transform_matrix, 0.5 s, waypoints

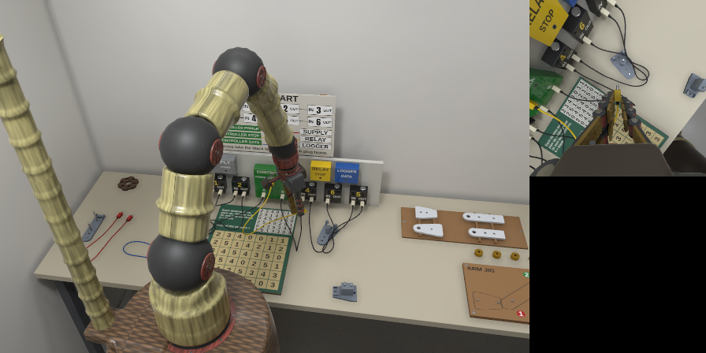R 622 -99 147, 11 -13 -99, -75 -66 1, 12. Base. Camera -543 -373 1264, 74 24 -63, 27 -96 -5
matrix: 0.655 -0.748 0.110 0.622 -0.736 -0.664 -0.132 -0.099 0.171 0.005 -0.985 0.147; gripper: 0.012
base: 0.000 0.000 0.000

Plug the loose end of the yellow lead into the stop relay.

matrix: 0.956 -0.236 0.171 0.688 -0.233 -0.972 -0.038 -0.124 0.175 -0.004 -0.985 0.164; gripper: 0.000
